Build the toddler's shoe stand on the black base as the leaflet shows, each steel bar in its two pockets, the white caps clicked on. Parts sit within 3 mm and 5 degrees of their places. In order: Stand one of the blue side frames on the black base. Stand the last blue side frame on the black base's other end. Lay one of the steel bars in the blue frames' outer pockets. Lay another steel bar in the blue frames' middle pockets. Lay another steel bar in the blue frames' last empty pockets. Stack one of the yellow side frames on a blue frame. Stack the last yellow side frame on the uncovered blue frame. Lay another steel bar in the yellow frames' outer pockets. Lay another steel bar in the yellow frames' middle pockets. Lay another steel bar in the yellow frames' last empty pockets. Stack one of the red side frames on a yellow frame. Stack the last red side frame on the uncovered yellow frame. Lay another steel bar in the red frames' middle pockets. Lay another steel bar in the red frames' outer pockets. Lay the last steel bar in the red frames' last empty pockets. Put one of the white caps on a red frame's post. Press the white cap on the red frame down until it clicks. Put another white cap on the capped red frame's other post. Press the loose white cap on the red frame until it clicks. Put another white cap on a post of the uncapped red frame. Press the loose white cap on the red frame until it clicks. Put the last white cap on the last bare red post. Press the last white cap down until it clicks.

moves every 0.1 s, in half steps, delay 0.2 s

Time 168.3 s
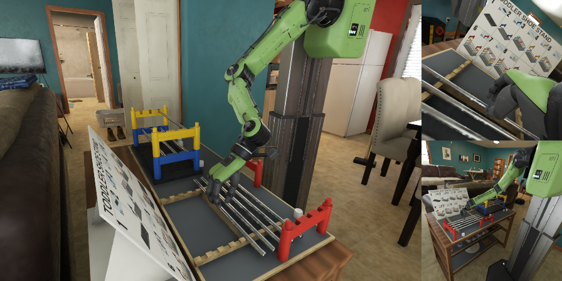C520 R507595387495600498413494452018t515530624i524564626m506563625r490540566e524513466

hold
R500500500
R498504501
R496508501
R496514501501500497500
R498520501
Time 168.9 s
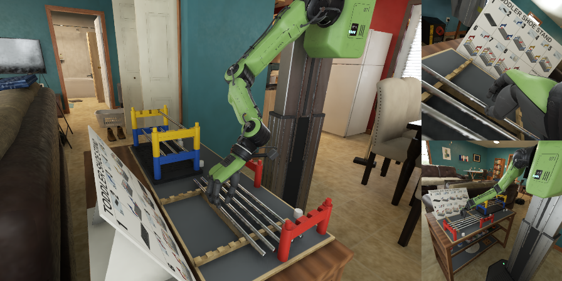C520 R507595387495600498413495452018t515530624i524564626m506563625r490540566e524513466

R500522500501500497500
R500520500501500497500
R500516500
R500510500
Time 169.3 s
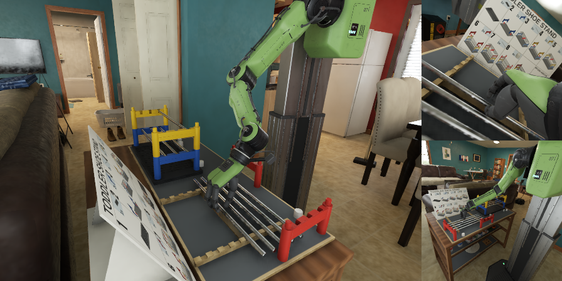C520 R506599387497600499413497452018t515530624i524564626m506563625r490540566e526515465

R500504500500500500500
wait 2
Rt500507500i497494499m498494500
Rt500509500i497494500
Ri498494500m498495500
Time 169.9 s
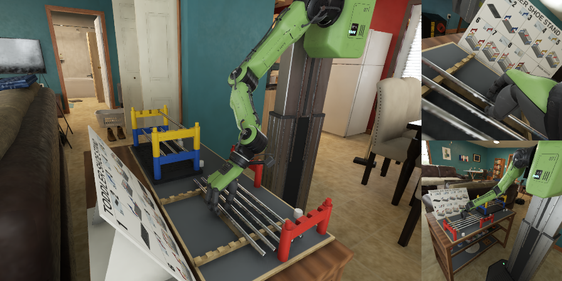C520 R506601387497600499413497452018t515530624i524564626m506563625r490540566e527516465

Rt501506500i499494500m499497500
Rt501510499m499495499
Rt501514497i499493499m500493498
Rt501517495i499491497m500492497
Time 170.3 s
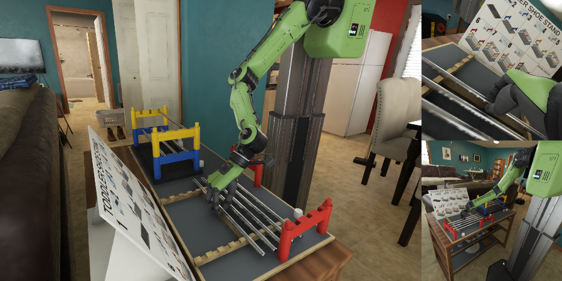C520 R506601387497600499413497452008t515535625i521559626m504559626r490540566e527516464

Rt501517494i499491497m501491496
Rt501515495m502490495
hold
hold
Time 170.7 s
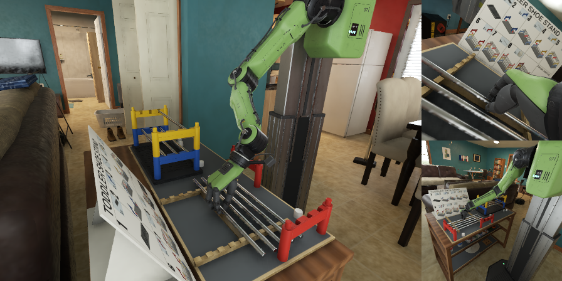C520 R506601387497600499413497451007t514536626i521558627m503558626r490540566e527516465

R500482500499500503500
R500460500498500505500
R500432500495500508500
R503416501493500511500
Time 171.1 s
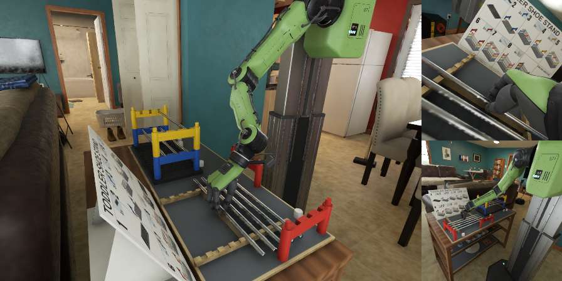C520 R506598387496600498413496452007t515536626i520558627m505557626r490540566e525514466

R504402500492500514500
R504398500491500516500
R504396500491500516500
R503396503490500519500
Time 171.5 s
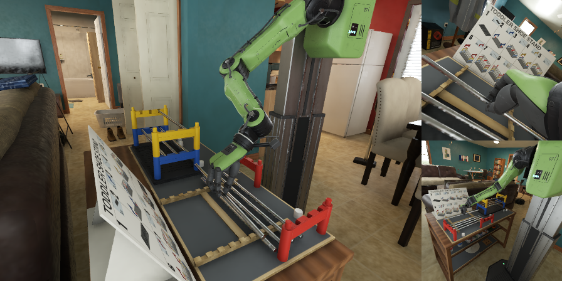C520 R506583387489599494413488452007t515536626i520558627m505557626r490540566e517506467

R503396503488500519500
R503398503489500521500
R505404502489500521500
R505414502489502521500
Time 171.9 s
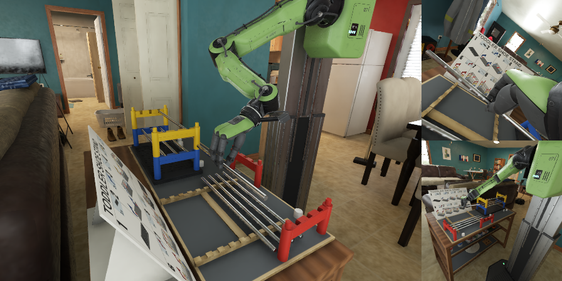C520 R506559387475596486416471454006t515535626i520558627m505556625r490540566e504485462

R503432501490502519500
R503450501493500515500
R501474502
R500490500
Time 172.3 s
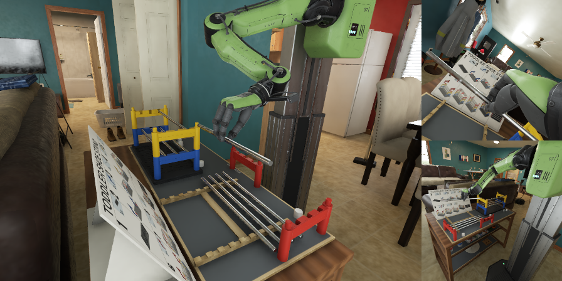C520 R507544387463591479420458457006t515535626i520558627m505556625r490540566e502474456

hold
hold
hold
hold
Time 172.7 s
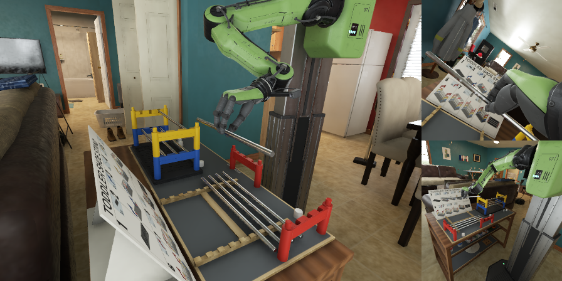C520 R507541387460589478422454457006t515535626i520558627m505556625r490540566e501471453

B499500497
B497500489
B495500476
R498500505 B492500462
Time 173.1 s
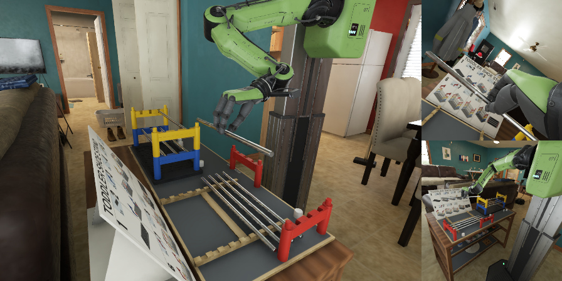C520 R506541388460589478422454457006t515535626i520558627m505556625r490540566e501471454

B489501450
B486501440
R500498504 B484501432
B483501426
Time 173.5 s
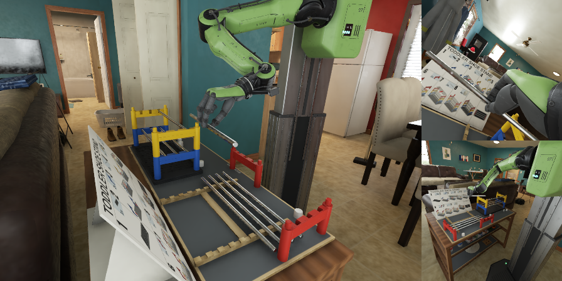C520 R490541409457589484417454468006t515535626i520558627m505556625r490540566e495471475

B482501421
R501498502500502500500 B481501418
B481501418
B482501421
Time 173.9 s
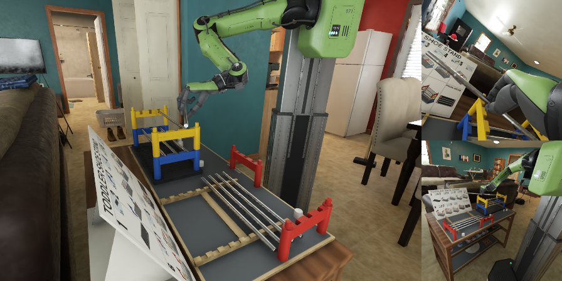C520 R472541446454589494412454488006t515535626i520558627m505556625r490540566e490471510

B483501426
B485501433
B487501441
B489501451
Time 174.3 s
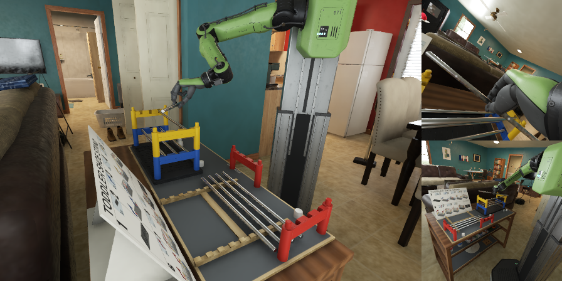C520 R462541481454589503411454505006t515535626i520558627m505556625r490540566e492471536

B491501463
R500498496500498500500 B494501476
B498500490
hold
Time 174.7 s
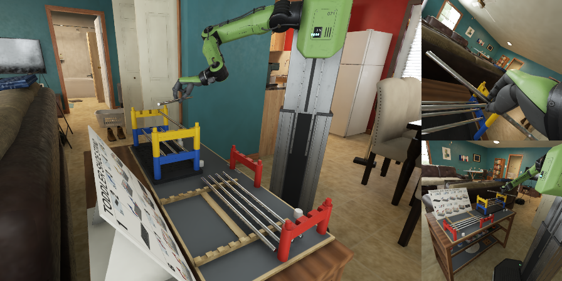C520 R460541507455589509413454517006t515535626i520558627m505556625r490540566e498471561

R500500496
R501500497
hold
hold
